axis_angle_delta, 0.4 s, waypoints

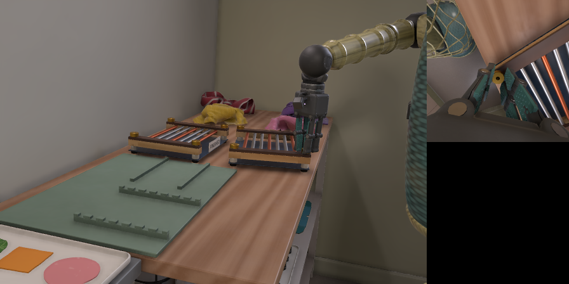R 464 -287 77, 0 0 -100, 88 -48 0, 22. Base. Camera 147 862 366, 46 -86 -24, -88 -48 5

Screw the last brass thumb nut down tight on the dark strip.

position: 0.0 -0.1 0.0; rotation: -0.01 0.01 -1.00 46.8; gripper: 1.3
base: 0.0 0.0 0.0
